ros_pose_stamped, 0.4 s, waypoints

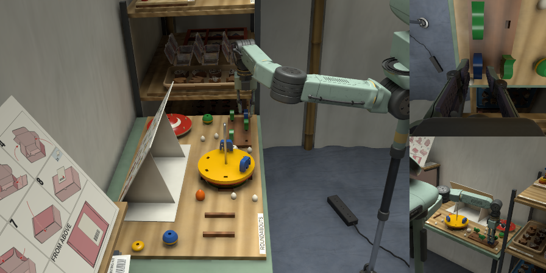R 636 -366 85, 0 -1 -100, 98 -19 0, 30. Base. Camera 935 1151 916, -7 -85 -53, -99 12 -6
pose: {position: {x: 0.6360, y: -0.3656, z: 0.0853}, orientation: {x: 0.770, y: 0.638, z: -0.003, w: 0.001}}
gripper: {position: 0.0299}
base: {forward: 0.0000, left: 0.0000, turn_left: 0.000}

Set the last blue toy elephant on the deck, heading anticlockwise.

pose: {position: {x: 0.6357, y: -0.3647, z: 0.0645}, orientation: {x: 0.770, y: 0.638, z: -0.003, w: 0.002}}
base: {forward: 0.0000, left: 0.0001, turn_left: 0.000}
